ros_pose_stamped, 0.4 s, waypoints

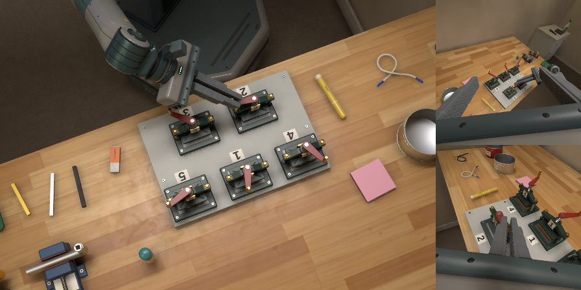R 452 -405 933, 76 29 -58, 36 -93 0, 7. L 598 -52 1322, 1 -89 -45, -89 -21 41, 128. Camera 673 -768 2064, -17 22 -96, 83 55 -2
right_pose: {position: {x: 0.4521, y: -0.4049, z: 0.9332}, orientation: {x: -0.874, y: -0.164, z: -0.450, w: 0.084}}
right_gripper: {position: 0.0069}
left_pose: {position: {x: 0.5981, y: -0.0521, z: 1.3222}, orientation: {x: 0.729, y: -0.440, z: 0.274, w: 0.448}}
left_gripper: {position: 0.1280}

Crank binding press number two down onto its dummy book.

right_pose: {position: {x: 0.4577, y: -0.3248, z: 0.9323}, orientation: {x: -0.875, y: -0.165, z: -0.447, w: 0.084}}
right_gripper: {position: 0.0000}
left_pose: {position: {x: 0.5984, y: -0.0523, z: 1.3221}, orientation: {x: 0.728, y: -0.440, z: 0.274, w: 0.448}}
